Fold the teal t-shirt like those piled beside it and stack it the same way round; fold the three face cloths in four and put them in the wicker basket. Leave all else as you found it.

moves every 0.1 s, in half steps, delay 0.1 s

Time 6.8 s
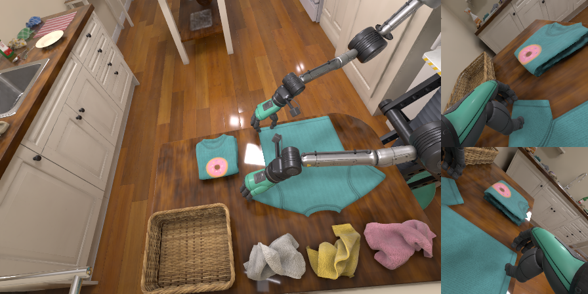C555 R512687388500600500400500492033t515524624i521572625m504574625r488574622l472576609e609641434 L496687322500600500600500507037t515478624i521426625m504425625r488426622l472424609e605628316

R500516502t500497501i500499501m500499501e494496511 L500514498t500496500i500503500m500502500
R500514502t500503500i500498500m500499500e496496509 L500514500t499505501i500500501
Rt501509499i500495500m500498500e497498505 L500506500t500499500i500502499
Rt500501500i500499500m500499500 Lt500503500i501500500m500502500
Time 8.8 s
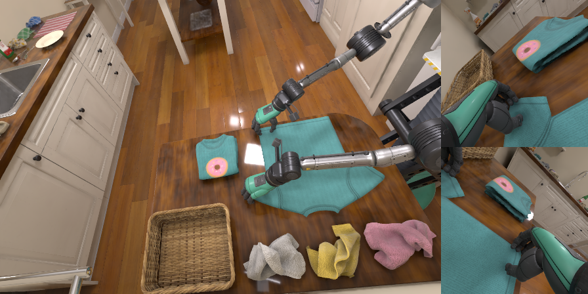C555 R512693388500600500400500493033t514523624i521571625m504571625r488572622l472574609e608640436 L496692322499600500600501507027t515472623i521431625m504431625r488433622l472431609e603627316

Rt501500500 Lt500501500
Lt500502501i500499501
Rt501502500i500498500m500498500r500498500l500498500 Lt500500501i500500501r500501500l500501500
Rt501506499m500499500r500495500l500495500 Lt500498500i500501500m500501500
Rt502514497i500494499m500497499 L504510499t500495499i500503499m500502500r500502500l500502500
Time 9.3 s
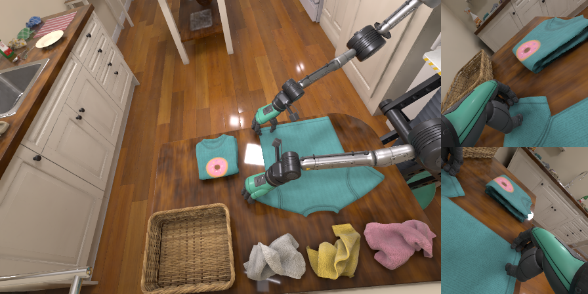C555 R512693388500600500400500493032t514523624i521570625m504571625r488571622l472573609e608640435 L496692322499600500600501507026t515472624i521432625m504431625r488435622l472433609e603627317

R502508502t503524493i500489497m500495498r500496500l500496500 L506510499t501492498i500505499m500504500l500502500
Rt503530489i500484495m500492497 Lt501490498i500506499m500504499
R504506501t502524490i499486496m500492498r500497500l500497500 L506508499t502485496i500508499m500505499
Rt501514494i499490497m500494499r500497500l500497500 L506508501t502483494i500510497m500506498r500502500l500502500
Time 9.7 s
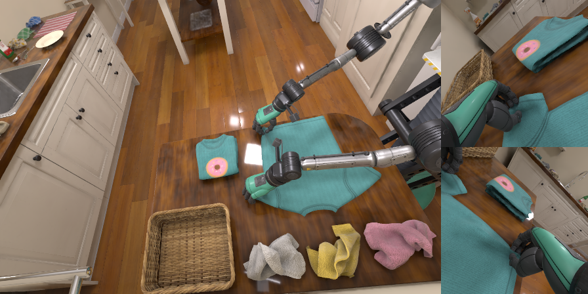C555 R513694388500600500400500493002t517546618i521560623m504564623r488566622l472568609e608640436 L496692322499600500600501507014t516464622i521437624m504435624r488437622l472435609e604628316

R504506501500500500500m500495500r500496500l500496500 L506508501t501486495i500509498r500503500
R502508502t502511496i500488497m500496500r500496500l500496500 L504508499t501491496i500507498m500505499r500504500l500503500
R504508501t502510496m500495500r500496500l500496500 L504508499l500503500
Rt502512495i500487496m500495499 Lt501489496i499509498m500504500r500502500l500503500
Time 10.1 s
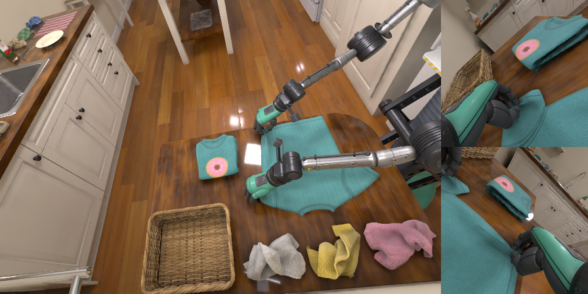C555 R513694388499600500400499493000t516547618i520561624m504561623r488561622l472563609e609641436 L497692322499600500600501507000t517456620i521441623m504441623r488440622l472438609e604628316

R504510501i500486496m500494499r500497500l500497500 L506510499t501488495r500502500
R504510501t502513494r500497500l500497500 L506510499t501484493i499512496m500505499r500502500l500502500
R506510501t502514494i499485495 L506510499t502483492i500513495r500503500l500503500
R506510501t502517492i499483494m500494498r500498500l501498500 L506510499t502481490i500515494m500506498
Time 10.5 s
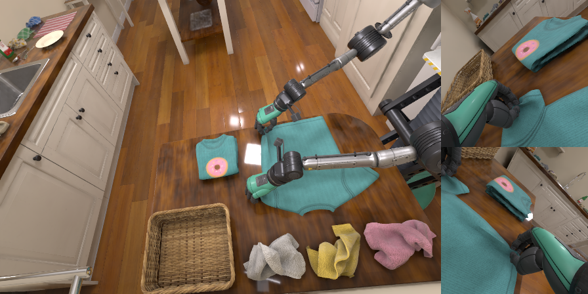C555 R513693388499600500400499493000t517547619i522560625m504559624r488558622l472560609e609641436 L497692322498600500600502507000t517455620i520441624m504443623r488443622l472440609e605629316

Rt502519490i499482493m500493497 L506512499t502480490i500516494r500502500
R504510501t503520490i499480493m501492497r500498500l500498500 L506512499t502479489i499517494m500506498l500501500
R506510501t503521488i498480492 L508510500t502477488i498518493m500506498r500502500l500501500
Ri497479492m501493497l500498500 Lt502477487i498519493m501507498l500502500
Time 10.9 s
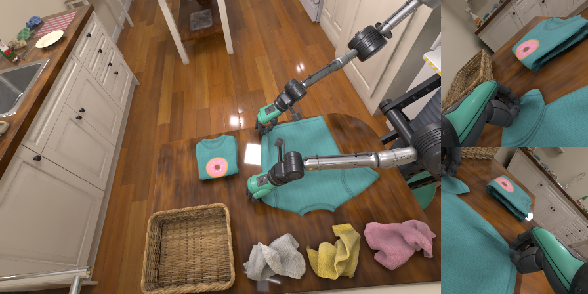C555 R514693388499600500400499493000t517548620i522561625m504557624r488556622l472558609e610641437 L498692322498600500600502507000t517454620i522441625m504445623r488445622l472443609e606630316

R504510501t503522488m500492497r500498500l500498500 Lt503476487i499520492m501507497r500502500
L504512497l500502500
Ri500478491 Li498521492m500508497r500502500
Rt504523487i501477491m501491496 Lt502476486
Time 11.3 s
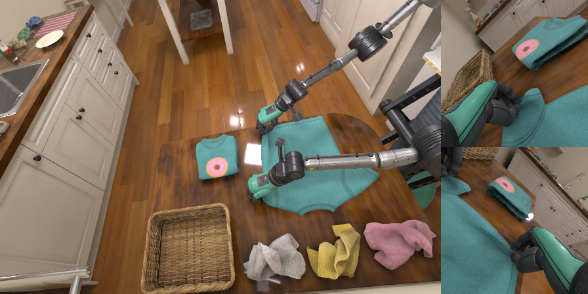C555 R515693388499600500400499492000t515549620i519561626m503557624r488554622l472556609e610641437 L498692322498600500600502507000t518453620i525441625m505446624r488447622l472445609e606630316

Rl500499500 Ll500501500
Rr500499500 Lt503475486i499521491
Ll500501500
Rt502523487l500499500 Lr500501500
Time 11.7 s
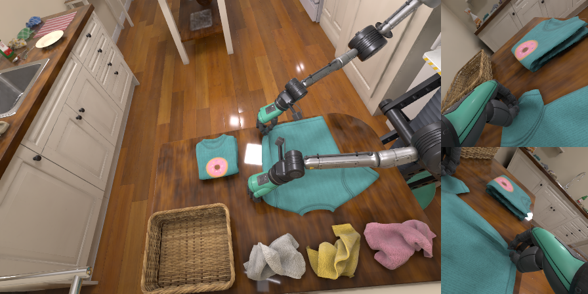C555 R514693389499600500400499493000t518549620i527559626m504555624r488553622l472555609e610641437 L498692323498600500600502507000t515453621i517441625m503447624r488448622l472446609e606630316

Rm501492497r500499500 Li504522491m501507496
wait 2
R502508498500500500500r500499500 L503506495
R502506498l500499500e500498510 L506498497500498500500
R502504500500500502500i492479491m501491496e500498512 L507490497500498502500
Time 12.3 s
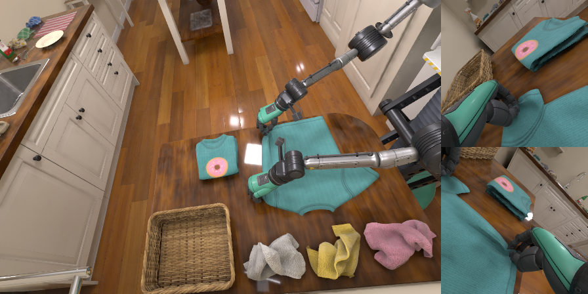C555 R515693388499600500400499493000t518550620i527559626m504555625r488552622l472554609e610642437 L499692322499600500600501507000t516453621i516441625m503446624r488449622l472447609e606631316

R502500502501500504500 L508482498501500504500t504475486m501508496e517514484
R504498501501498504500i495477491 L508476498499500504500e517512481
R504494501499498506500t503523486i503474490 L513476502499500506500e520514478
R502492502499500506500t502524486 L515474501499500506500e523516473
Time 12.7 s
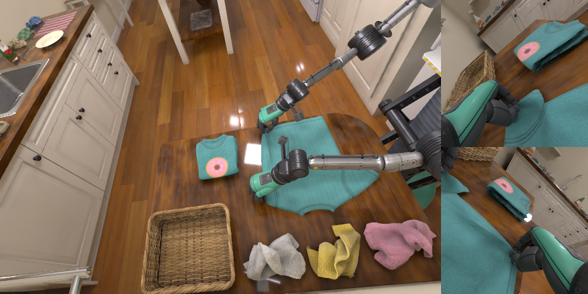C555 R515693388496600500400496492000t518550620i515562626m504553624r488551622l472553609e611642439 L500688322496600500600504508000t516453621i516441625m503446624r488449622l472447609e610634313

R502490500499500506500r500499500 L516474501499500506500e523514469
R504492499500500508500 L521476502499500506500l500501500e524514467
R504490499500500508500l501499500 L521474502500500508500e527514470
R506490501500500508500 L525474501500500508500
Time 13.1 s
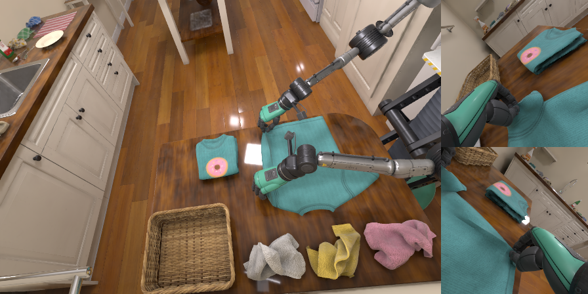C555 R515691388491600499401491492000t518550620i516562627m504553624r488551622l472553609e613643441 L503683322491600499599509508000t516453621i516441625m503446624r488449622l472447609e615637307

R506490501500500510500 L529474501500500508500
R506490501500500510500 L535474503500500508500
R508488500498500511500 L541474502500500510500
R511488502498500511500 L545476503500500510500
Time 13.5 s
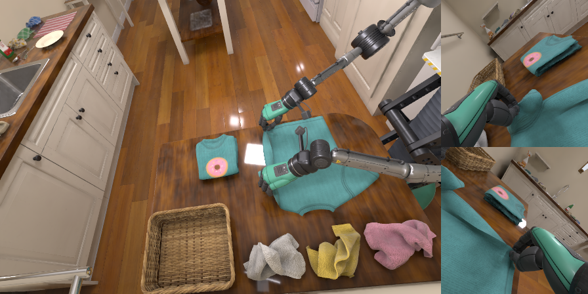C555 R516689388484599499402484492000t518550620i516562627m504553625r488550622l473552609e616644443 L509677323484599498598516508000t516453621i516441625m503446624r488449622l472447609e622641302

R513490502500500510500 L549478503500500510500
R513492502500500510500 L550482505500500510500
R513496502498500511500 L550490505500500510500
R513498502498500513500 L550498505500500510500
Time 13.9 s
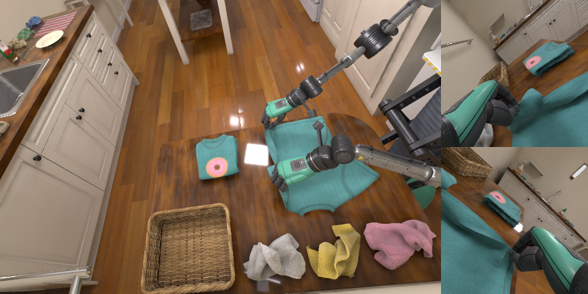C555 R518687389477597498403477492000t518550620i516562627m504554625r488550622l473552609e620646445 L519672323476597498597524508000t516453621i516441625m503446624r488449622l472447609e634646298

R512500500500500512500 L549504503500500510500
R513502502500500510500 L547510503498500511500
R513502502498500511500 L547516503498500511500
R513502502498500511500 L545518503500500510500
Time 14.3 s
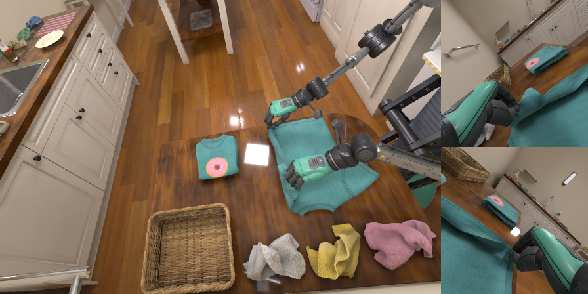C555 R521687389468595498405468492000t518550620i516562627m504554625r488550622l473552609e624648447 L529673324469595498595531508000t516453621i516441625m503446624r488449622l472447609e646649296

R514502499500500510500 L544520504500500510500
R514502499500500510500 L539520503500500508500
R512502500500500510500 L535520503500500508500
R511504502500500508500 L531520502500500508500
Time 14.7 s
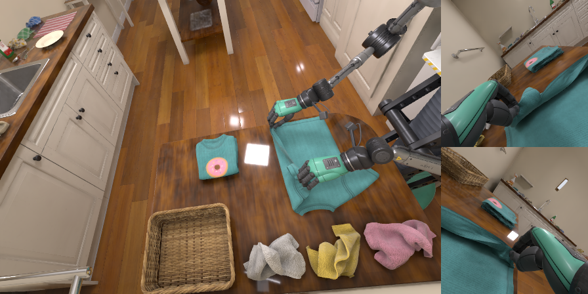C555 R523687389461592497408461492000t518550620i516562627m504554625r488550622l473552609e629649447 L538677325462592497592538507000t516453621i516441625m503446624r488449622l472447609e658650296

R509504502499500506500 L529522503500500508500
R509506502499500506500 L527522503499500506500e536500505
R508504500499500506500 L525522503499500506500e532498506
R508506498499500506500 L521522502499500506500
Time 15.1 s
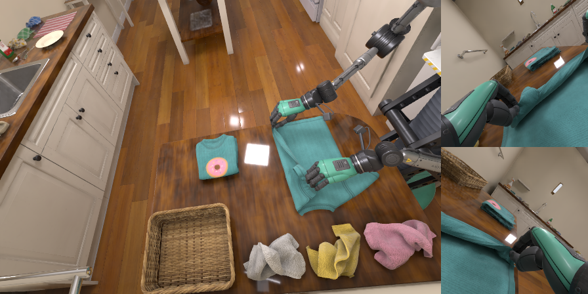C555 R525688389456590497410456493000t518550620i516562627m504554625r488550622l473552609e633650448 L544681325457590497590543507000t516453621i516441625m503446624r488449622l472447609e667651298

R508506500499500506500 L518522501499500504500
R506506501 L518520501499500504500
R504506501501500504500 L515518501
R504506501 L513518502501500504500
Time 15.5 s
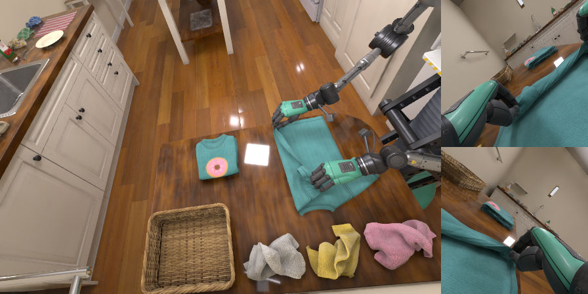C555 R526689389453588496412453493000t518550620i516562627m504554625r488550622l473552609e636651448 L548685326453588497588547507000t516453621i516441625m503446624r488449622l472447609e673651300

R504504501500500502500 L510514500
hold
L502502500
R500500500
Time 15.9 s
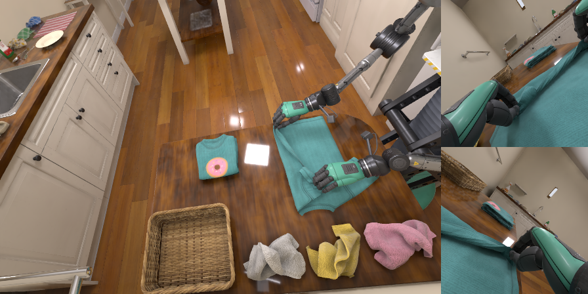C555 R527690389451587496413451493000t518550620i516562627m504554625r488550622l473552609e637651448 L550688326452587497587549507000t516453621i516441625m503446624r488449622l472447609e675651302

hold
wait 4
Rt501521488i504475490l500501500 L500498500500500498500t503477488i503522492m501507497l500499500
R502498500500500498500t499508496i504481493m500498498r499504500l499504500 L500498500499500496500t501490496i503515495m501502499r499496500l500496500
R502498500499500494500t497491502i504491497m500503500r500508500l500505500 L500498500499500494500t500506502i504506498m500497500r500493500l500494500
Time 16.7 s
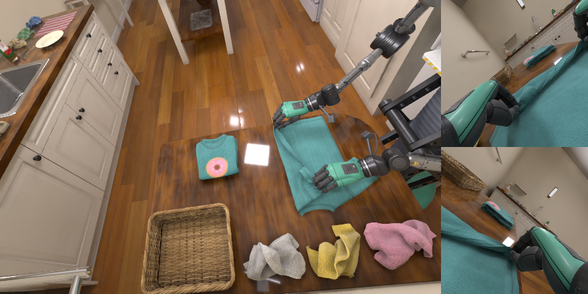C555 R527690389452587496413452493000t518550620i516562627m504553625r488550622l473552609e637651448 L550688326452588497588548507000t516453621i516441626m503446624r488449622l472447609e675651302

R500498500500502492500t496486504i503495499m500504501l500506500 L502498500501500494500t499511503i504502499m500495500r500492500l500494500
R500498502500502492500t494481504i502500498m500510501r500509500l500509500 L502498502500500492500t497516503i503498499m500491501r500492500l501493500
R502498500500500492500t496486503i502502499m500506501r500504500l500506500 L502498502500500492500i502497500m500495501r500497500l500496500
R502498500502500489500t499490501i501507500m500507500r500507500l500508500 L500496500500500492500t499510501i501493501m500493501r500494500l500492500
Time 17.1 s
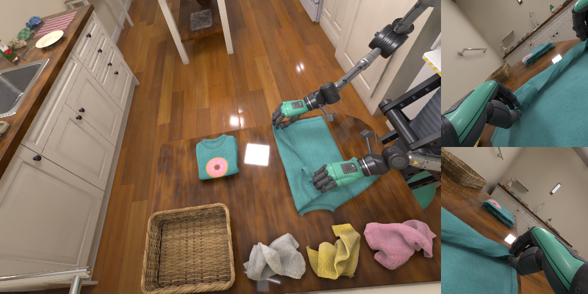C555 R528689389456590497410456493010t515535624i520559625m504560625r488560622l473561609e636651448 L551688326457590497590543507010t515465624i521441625m504440625r488440621l473439609e674650300

R502496500500500490500t500498500i500503501m500501501r500502500l500503500 L500496500500500492500t500502500i500497500m500498500r500497500l500496500
R502496500500500492500t501497499i500507500m500505500r500506500l500507500 L502496500500500492500t500504500i500494500m500494500r500493500l500493500
R502496500501500494500t501500499i500502500m500502500r500502500l500502500 L502498502500500492500t500501500i500498500m500499500r500498500l500498500
R502498500501500494500t501496500i500505500m500505500r500506500l500505500 L502498502500500492500t500505500i500495500m500495500r500495500l500495500
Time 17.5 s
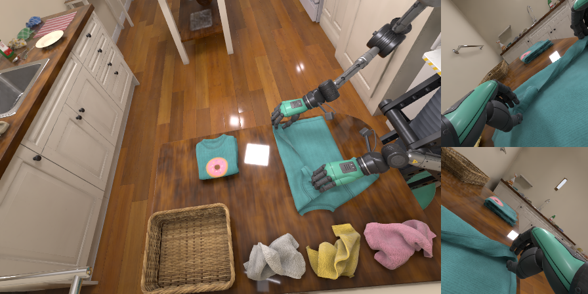C555 R528689389462593497408462493021t515529624i521565625m504564625r488565622l472567609e634650448 L551688326463593497592538507022t515471624i521435625m504435625r488435621l472433609e672650298

R500498500499500494500m500504500l500503500 L500498500
Rm500503500r500503500
hold
hold
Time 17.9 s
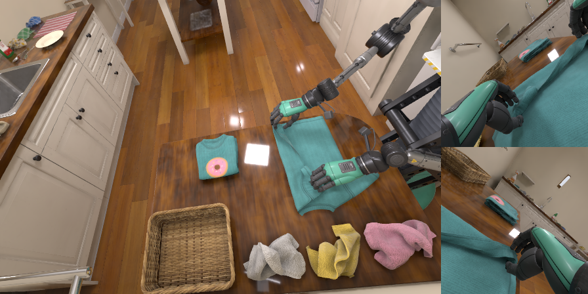C555 R528689389465594497406465493028t515525625i521568625m504569625r488569622l472571609e632650448 L551688326465594497593535507029t515475624i521432625m504431625r488431622l472429609e670650297

hold
R502498500502498498500t500498500i500501500m500501500r500501500l500501500 L496496501501500496500t500501500i500498500m500499500r500499500l500499500
R502496500501498494500i500502500m500502500r500502500l500502500 L491494504500500492500t500502500i500497500m500498500r500497500l500497500
R502494498500496492500t500497500i500503500l500503500e483492509 L487490507500500488500
R500494498502496489500m500502500l500502500 L487490507502500487500t500503500i500498500m500498500r500497500l500497500
